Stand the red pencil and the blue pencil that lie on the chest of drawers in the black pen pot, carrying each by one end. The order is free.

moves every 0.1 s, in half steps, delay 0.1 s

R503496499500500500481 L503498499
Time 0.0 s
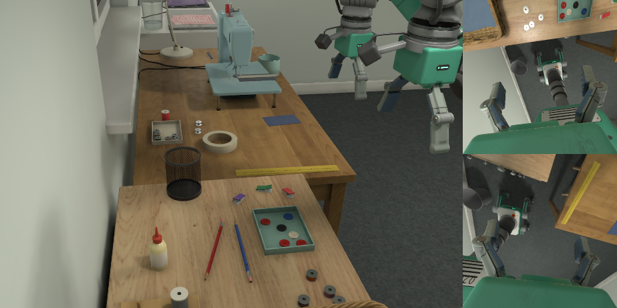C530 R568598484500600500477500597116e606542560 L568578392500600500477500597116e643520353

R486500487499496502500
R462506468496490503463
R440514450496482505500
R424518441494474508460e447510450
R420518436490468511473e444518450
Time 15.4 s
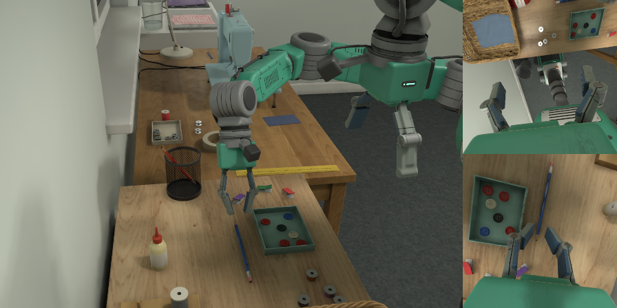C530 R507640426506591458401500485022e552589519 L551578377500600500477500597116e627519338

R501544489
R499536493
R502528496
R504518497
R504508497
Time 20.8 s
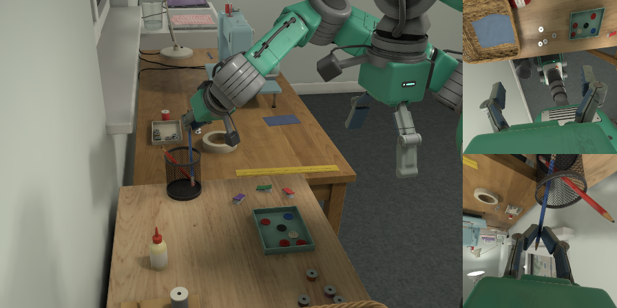C530 R481616468454569556416485448007e556563505 L551578377500600500477500597116e627519338

hold
R504500497
hold
hold
hold
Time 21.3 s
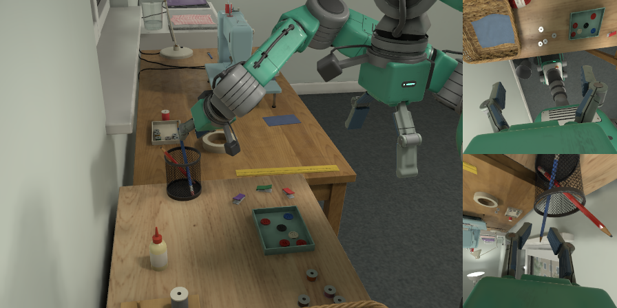C530 R481619467454569555416485448032e555564505 L551578377500600500477500597116e627519338

hold
hold
R512472490
R520448477500500500515
R530424466e511470481
R534418463e511470477
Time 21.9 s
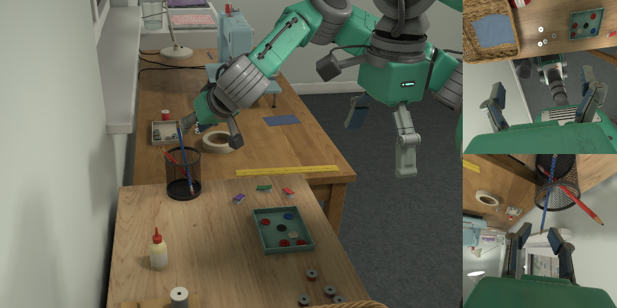C530 R484610464454569555416485448037e557559503 L551578377500600500477500597116e627519338

R531420464e516464472
R527428467e521454466
R524440474e519460469
R519454480e517468475
R512474490
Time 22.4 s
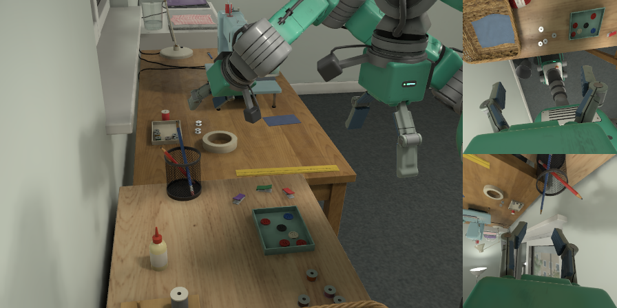C530 R490595457454569555416485448047e561550498 L551578377500600500477500597116e627519338

R504488495
hold
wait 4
R502498501
hold
hold
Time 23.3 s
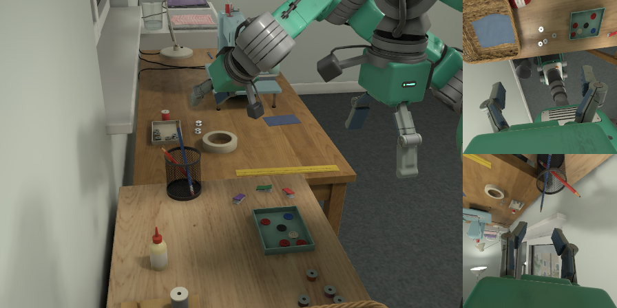C530 R490593456454569555416485448047e563548497 L551578377500600500477500597116e627519338

hold
hold
hold
hold
hold
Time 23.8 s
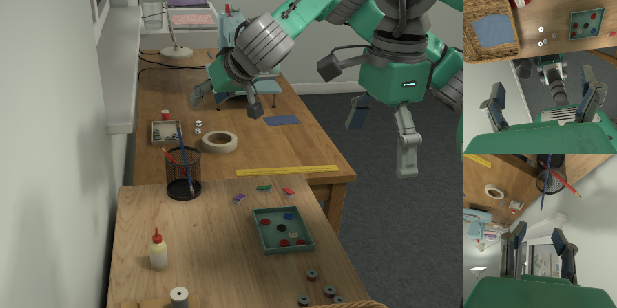C530 R490593456454569555416485448047e563548497 L551578377500600500477500597116e627519338

hold
hold
hold
hold
hold
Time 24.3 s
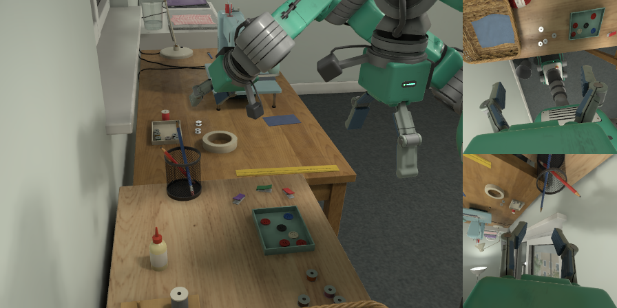C530 R490593456454569555416485448047e563548497 L551578377500600500477500597116e627519338

done
